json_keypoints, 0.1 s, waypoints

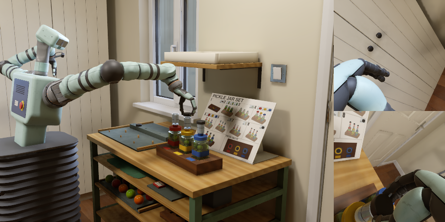R 490 -591 230, 0 0 -100, 28 -96 0, 31, tips 13 18 104, 20 62 105, 5 61 105. L 305 467 346, 0 -1 -100, -41 -91 1, 81, tips 13 10 103, 18 -89 104, 3 -90 105. Base. Camera -505 -1668 525, 62 76 -19, 77 -63 -1
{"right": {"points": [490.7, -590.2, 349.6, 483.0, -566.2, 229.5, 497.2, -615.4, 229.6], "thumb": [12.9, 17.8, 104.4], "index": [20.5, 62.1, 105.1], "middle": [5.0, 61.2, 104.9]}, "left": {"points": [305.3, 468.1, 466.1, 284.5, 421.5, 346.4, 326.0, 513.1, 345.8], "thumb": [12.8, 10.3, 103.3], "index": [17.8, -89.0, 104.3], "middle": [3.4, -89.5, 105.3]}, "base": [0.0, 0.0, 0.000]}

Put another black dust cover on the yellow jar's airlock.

{"right": {"points": [490.8, -590.3, 341.6, 485.0, -572.9, 221.5, 495.4, -608.9, 221.6], "thumb": [13.7, 26.9, 103.1], "index": [19.7, 56.2, 104.1], "middle": [5.0, 57.1, 104.0]}, "left": {"points": [305.2, 468.1, 465.9, 283.9, 422.2, 346.1, 326.2, 513.5, 345.8]}, "base": [0.0, -0.1, 0.000]}
